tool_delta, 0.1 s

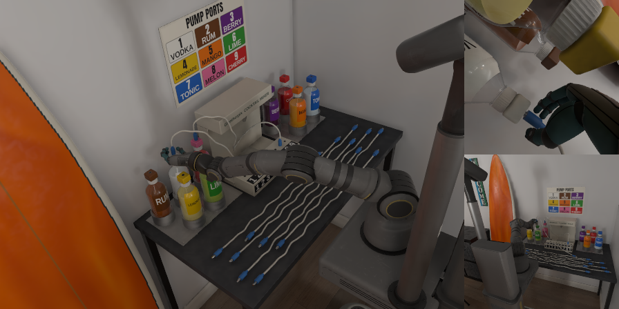R -299 820 1097, -36 7 93, -93 -13 -35, 25, tips 13 21 104, 20 58 106, 5 58 105. Base. Camera 1072, -7 62 78, 99 11 0

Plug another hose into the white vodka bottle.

R495500498500500495499t500501500i500500500m500500500 B500500500
